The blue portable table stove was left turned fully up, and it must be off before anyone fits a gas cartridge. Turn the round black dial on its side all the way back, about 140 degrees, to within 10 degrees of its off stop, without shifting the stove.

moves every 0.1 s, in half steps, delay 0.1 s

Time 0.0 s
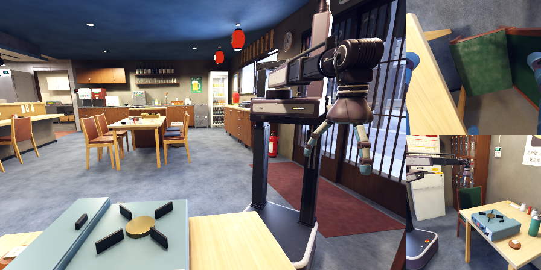C511 R594536365500600500579500439142t500418647i571541647m429541647e596475390

hold
R489500493498506500500t500506500i495497500m505497500
R472500483494514499500t500512500i490494500m510494500
R446500469487528496500t500511500i490494500m510494500
R420498458483542494500t500509499i491495499m509495499
R395496451481554490500t500506500i491495500m509495500
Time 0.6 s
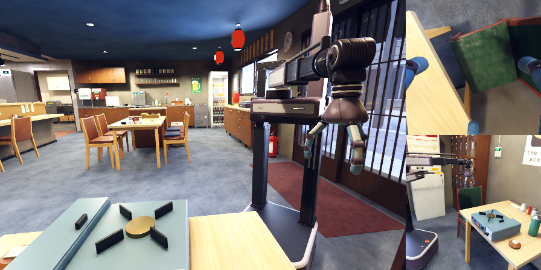C511 R588536361501600495572496431123t500430647i560535647m440535647e592475389

R377494449480564486500t500505500i490495500m510495500
R365492453480570482500t500506500i490494500m510494500
R358490460481576478500t500507500i490494500m510494500
R355488470482578472500t500508500i490494500m510494500
R352486481484578468500t500508500i490494500m510494500
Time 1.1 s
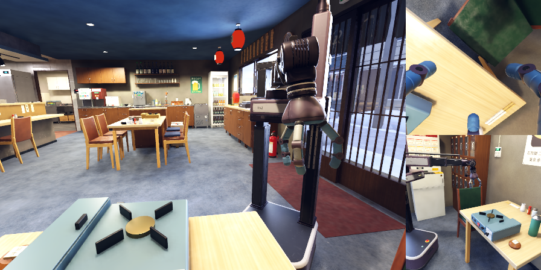C511 R560535350507597479527478406094t500441647i545526647m455526647e567475387

R351484489487578463500t500508500i490494500m510494500
R350482497489578459500t500508500i490494500m510494500
R350478507490578455500t500508500i491495500m509495500
R353476515492578451500t500511500i495497500m505497500
R354472525493576448500t500512500i496498500m504498500
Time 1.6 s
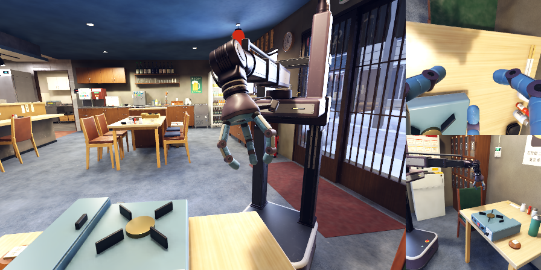C511 R527531348519591462462471412063t500454647i531518647m469518647e532475392

R357468530493572446500t500512500
R359464536493568444500t500506498i490494497m510494497
R362458542493566442500t500502500i499500500m501500500
R365456550492562440500t500501500i502501500m498501500
R368454555493558442500
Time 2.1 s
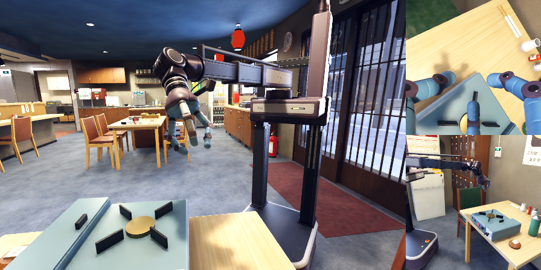C511 R496523355530578445415496448046t500466646i525515646m475515646e498475405

R370452559493552442500
R375450562491550445500
R377448566491546445500
R380448572489544447500
R383448576489540449500
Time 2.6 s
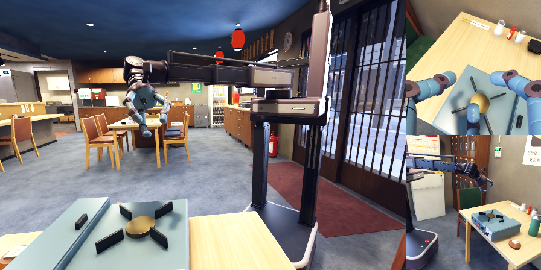C511 R468511368535559427408534484050t500467646i529517646m471517646e469475425

R385448579488538451500
R387448581488534453500
R390448585488532455500
R392450588488530455500
R395452592486530457500
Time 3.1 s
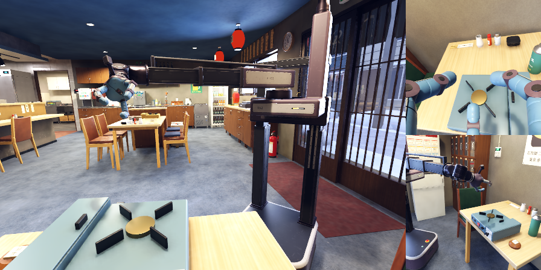C511 R442500386531540414425566503050t500467646i529517646m471517646e448475447

R401454589487528461500
R408460584487526465500
R425466572490520471500
R441474558493516477500
R463484539494510485500
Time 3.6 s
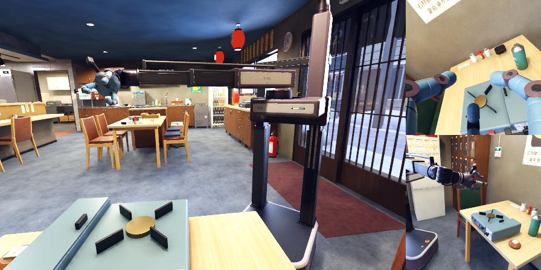C511 R422490404523525406447584509050t500467646i529517646m471517646e432475468

hold
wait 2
R500500500
R500502500
R500508500
R500516500
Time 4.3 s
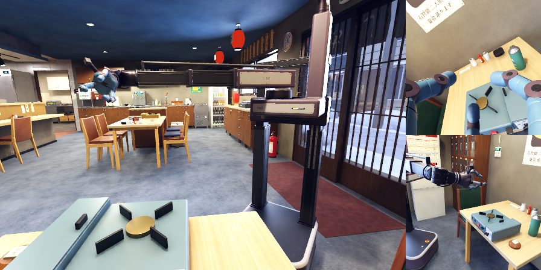C511 R418489407521522405451587509050t500467646i529517646m471517646e429475473

R500524500e500522500
R500532500e500530500
R500542500e500540500
R500550500e502548500
R500558500e502552498
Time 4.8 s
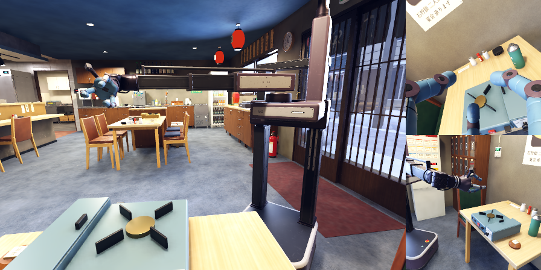C511 R418494407521522405451587509050t500467646i529517646m471517646e429481473

R500564500e502554498
R500568500e502554498
R500566500e502554498
R500562500e502554498
R500562500e502554498
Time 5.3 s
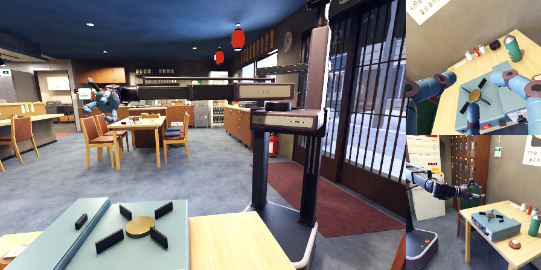C511 R418507407521523405451587511050t500467646i529517646m471517646e429493473

R500560500e502554500
R500560500e500554500
R500560500e500554500
R500560500e502554500
R500560500e502554500
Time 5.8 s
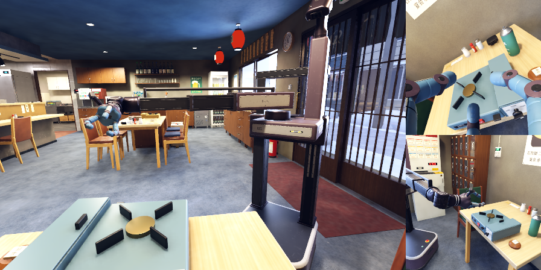C511 R418520407521524405451586511050t500467646i529517646m471517646e429505473

R500560500e502554500
R500560500e502554500
R500562500e502554500
R500562500e502554500
R500562500e502554498
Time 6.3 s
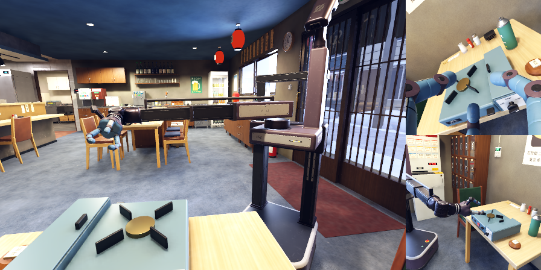C511 R418533407521524405451586511050t500467646i529517646m471517646e429518473

R500562500e502554500
R500562500e502554500
R500560500e502554500
R500558500e500554500
R500558500e500554500
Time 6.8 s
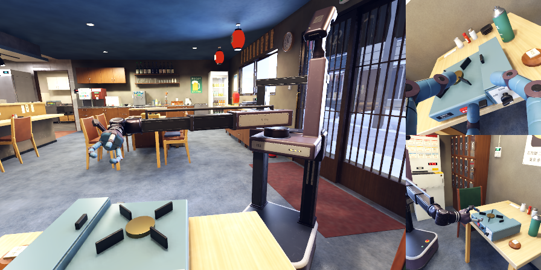C511 R418545407521524405451586511050t500467646i529517646m471517646e429530473

R500560500e500554500
R500560500e502554500
R500560500e502554500
R500562500e502554500
R500560500e502554500
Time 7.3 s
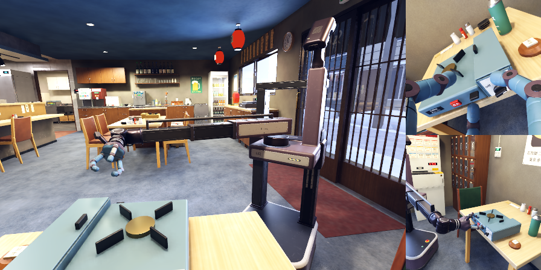C511 R418558407521524405451586511050t500467646i529517646m471517646e429543473

R500560500e502554500
R500560500e502554500
R500558500e500554500
R500552500e500554500
R500544500e500550502
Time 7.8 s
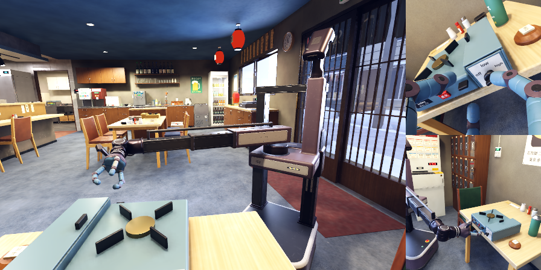C511 R418570407521524405451586511050t500467646i529517646m471517646e429555473

R500534500e500538500
R500522500e500524500
hold
R500504500
hold
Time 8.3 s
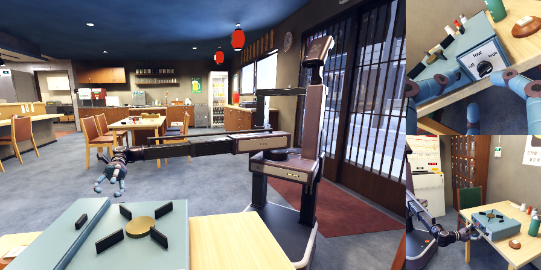C511 R418577407521522405451587509050t500467646i529517646m471517646e429564473

hold
R499506490508502483500
R497512478514506464500
R495520464525508440500
R494524454531512424500t500502500i498499500m502499500
R493524446535516413500i496498499m504498499
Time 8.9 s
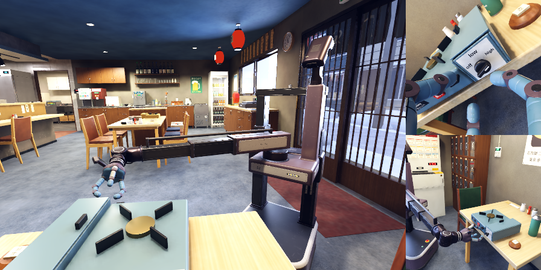C511 R418579404523525406468593517050t500467646i529517646m471517646e428563470

R495522442537518411500i499499500m501499500
R495518448534518417500t500501500i499499500m501499500
R496514456529516428500t500505499i495497499m505497499
R500508468521512447500t500504500i497499500m503498500
R501504478516508464500i497498499m503498499
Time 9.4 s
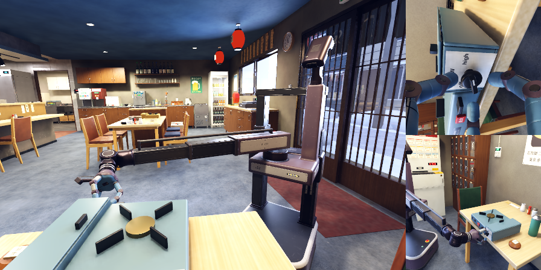C511 R417583393530532410531586541043t500470646i526515646m474515646e422563457

R501502490507506479500t500500501i500500501m500500501
R499500496t500505501i496497501m504498501
Rt500510501i491495501m508495501
Rt500504499i496498499m504498499
Rt500507497i491495496m509495496
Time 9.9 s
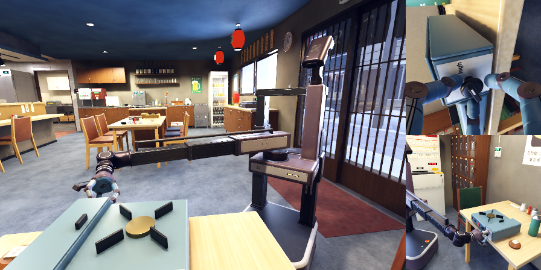C511 R417584390532533411547576545030t500477647i520511647m480512647e421563454

R500500500499498504500t500509495i490494494m512493494
R500500502493492521500m511494495
R500500502485484542500t500505498i496497498m506498498
R501500504475474574500t500506497i494497497m506499497
R501500504466470599500t500508497i493496497m508498497
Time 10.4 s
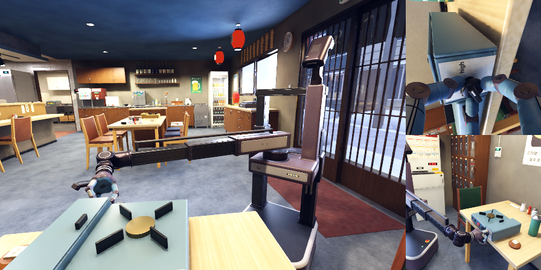C511 R417584390532533411537582544023t500479646i517509645m482508645e421563454

R501500506462470616500t500509496i493495497m510498496
R503500506463474622500m510500496
R505500505468478625500i494494498
R505500505472482629500i495494498m510502496
R507500505478486630500
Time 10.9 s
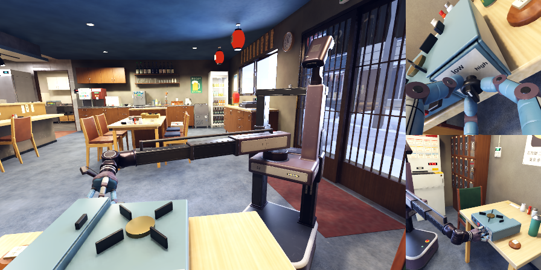C511 R417584390522533408454586521024t500477647i516510644m482506645e427563456

R506500501486488631500i495493498m508503498
R504502501492488630500t500504498i498496499m503505500
R504500501500488625500
R502500500504488610500t500502499i496496498
R502500500508488594500
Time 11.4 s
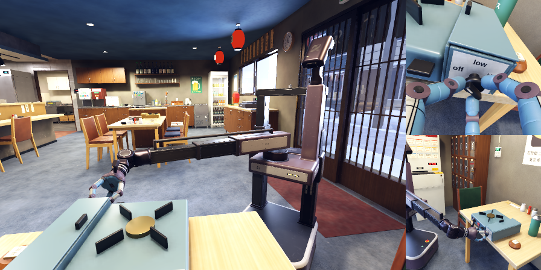C511 R418584391498533406401510506023t500481645i518509645m483508645e442563459

R502500500507490572500
R500502500507492554500i497497499m503502499
R500502500506494533500t500501500i500498500m502502500
R500502500505496520500t500499500i502498500m501503500
R500500502502496512500t500498500i503498500m500503500
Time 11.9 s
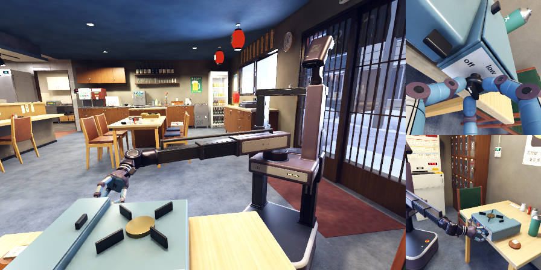C511 R418584392486533407409458498024t500481645i517512645m480505645e449563459

R500500502501496510500t500497500i503498500m500504500
R499500508t500496500i503499500m499504500
R498500516501498504500t500493500i506502500m495507500
R498496533498498502500t500488502i512506501m488512501
R496492549496496502500t500484502i515509501m485513501
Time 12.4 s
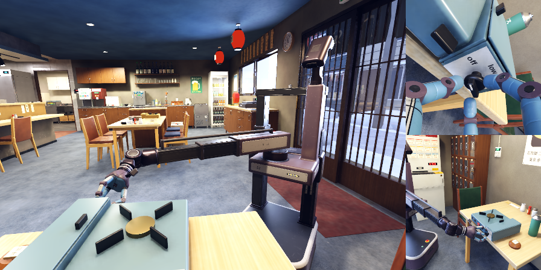C511 R418584393486533407412452496032t500476645i521512645m478508645e449563460

R494482565490494501500t500483501i515509501m486511501
R493474571486490500500i509506500
R493468569484488498500t500494500i505503500
R493468559484488498500
R494474545486490498500
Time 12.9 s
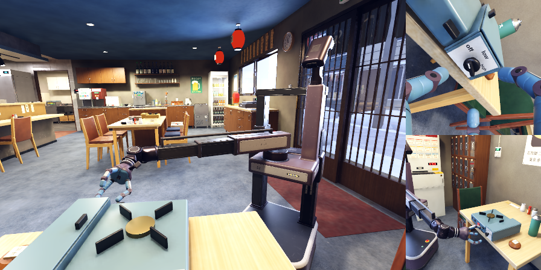C511 R416580406491526404413451495073t500455647i539522646m461522647e445563473

R496480533490492499500
R498488518
R499494508
hold
hold
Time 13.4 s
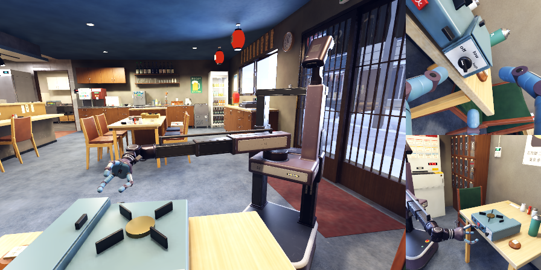C511 R416575413497519402413451493074t500455647i539522646m461522647e442563480

hold
hold
hold
hold
hold
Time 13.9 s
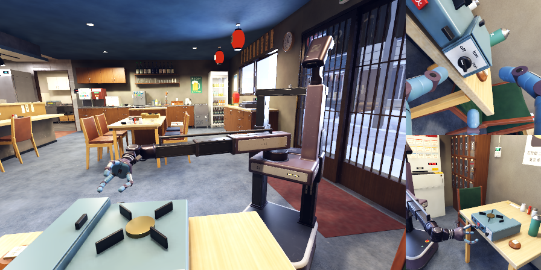C511 R416575413497519402413451493074t500455647i539522646m461522647e442563480

hold
hold
hold
hold
hold
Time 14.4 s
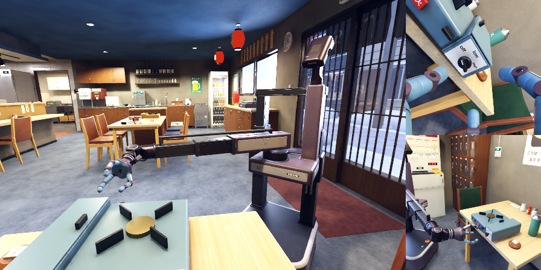C511 R416575413497519402413451493074t500455647i539522646m461522647e442563480

done
